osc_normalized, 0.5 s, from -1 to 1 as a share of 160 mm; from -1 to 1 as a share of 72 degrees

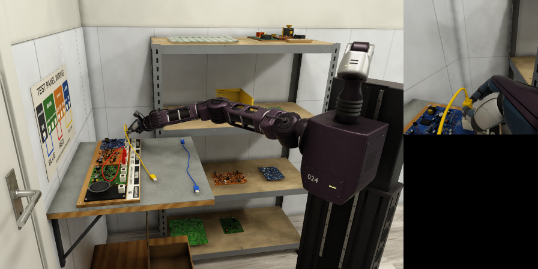R 308 -837 918, 58 -48 -66, -55 -83 12, 0, tips 17 37 100, 12 58 106, 5 38 53, -8 36 47, -18 35 43. Base. Camera 893 362 1434, -60 -71 -37, -76 65 2

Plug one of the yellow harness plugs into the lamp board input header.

[0.005, 0.006, -0.026, -0.027, 0.015, 0.005, 1.00, -0.010, -0.015, 0.022, 0.006, -0.009, -0.023, 0.000, 0.000, 0.000, 0.000, 0.000, 0.000, 0.000, 0.000, 0.000, 0.000, 0.000, 0.000]
